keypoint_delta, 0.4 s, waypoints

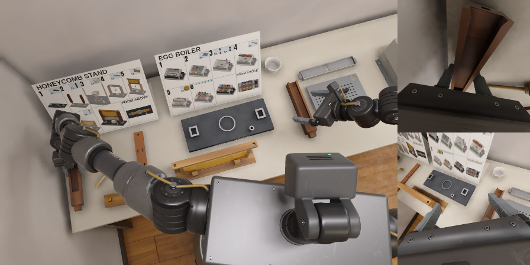R 324 997 431, -55 72 42, 60 0 80, 110. L -577 1248 260, -9 89 -45, 95 21 22, 44. Base. Camera 1284, -4 95 32, 100 5 0

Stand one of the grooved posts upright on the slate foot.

R501499500500501499500501499 L542427530489497498509501502
